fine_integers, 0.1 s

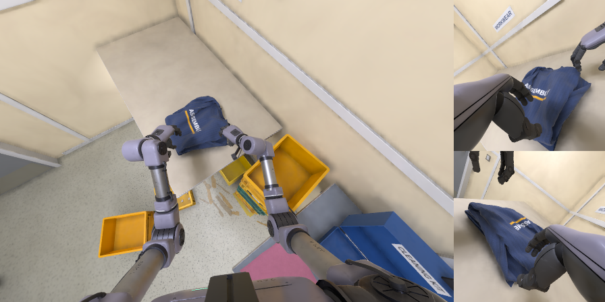R 563 -40 107, 21 17 -96, 81 52 27, 46, tips 15 17 125, 23 77 125, 5 78 125, -14 78 122, -35 79 110. L 546 197 188, 10 -12 -99, -94 30 -14, 47, tips 15 -16 124, 23 -78 125, 5 -78 125, -14 -78 122, -35 -78 110. Base. Camera 216 -6 834, 36 -4 -93, -11 -99 0
56332,-3978,10657,14380,26472,3893,4587,1499,1670,12465,2325,7749,12509,500,7765,12513,-1356,7809,12169,-3468,7860,10953,54595,19715,18815,-18304,25281,-2504,4657,1527,-1613,12417,2327,-7764,12523,500,-7777,12524,-1353,-7781,12170,-3464,-7841,10979,0,0,0

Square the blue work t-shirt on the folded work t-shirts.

56097,-3848,9069,14061,26265,4059,4001,1499,1870,12365,2326,7649,12509,500,7625,12514,-1369,7758,12167,-3484,7737,10954,54586,19730,18811,-18304,25280,-2502,4686,1549,-1640,12417,2309,-7782,12524,500,-7815,12520,-1346,-7798,12172,-3427,-7864,10977,6,26,-1
